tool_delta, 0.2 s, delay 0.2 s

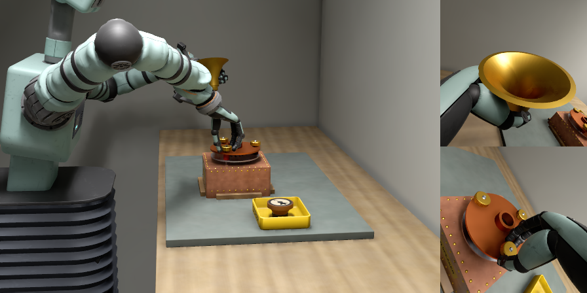R 12 384 1502, 0 100 0, 87 0 49, 22, tips 13 22 105, 20 57 105, 5 57 106. L -23 285 1970, 9 31 -95, -100 0 -9, 27, tips 13 -19 104, 20 -58 105, 5 -60 105. Base. Camera 1363, 0 25 97, 100 1 0

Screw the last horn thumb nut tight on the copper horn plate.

R500500501501500589481t502520493i499492497m500491496 L500500500500500500485t501487497i499506499m500507498 B500500500
